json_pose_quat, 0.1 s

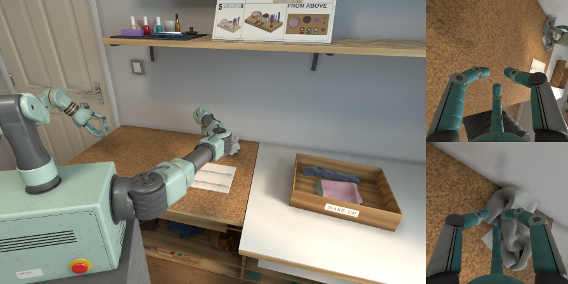R 724 -526 62, 55 -36 -76, -47 -88 7, 34, tips 0 -25 147, 22 13 146, -22 13 147. L 634 32 173, 17 -59 -79, 36 -71 61, 30, tips 0 23 147, 20 -12 147, -20 -11 147. Base. Camera -455 -295 666, 86 -16 -47, -18 -98 1
{"right": {"position": [0.724, -0.526, 0.062], "rotation": [0.117, 0.912, -0.215, 0.330], "gripper": 0.034, "thumb": [0.000, -0.025, 0.147], "index": [0.022, 0.013, 0.146], "middle": [-0.022, 0.013, 0.147]}, "left": {"position": [0.634, 0.032, 0.173], "rotation": [0.324, 0.924, 0.200, 0.021], "gripper": 0.030, "thumb": [0.000, 0.023, 0.147], "index": [0.020, -0.012, 0.147], "middle": [-0.020, -0.011, 0.147]}, "base": [0.000, 0.000, 0.000]}

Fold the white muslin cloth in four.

{"right": {"position": [0.732, -0.534, 0.051], "rotation": [0.154, 0.910, -0.223, 0.313]}, "left": {"gripper": 0.031, "middle": [-0.020, -0.012, 0.147]}}
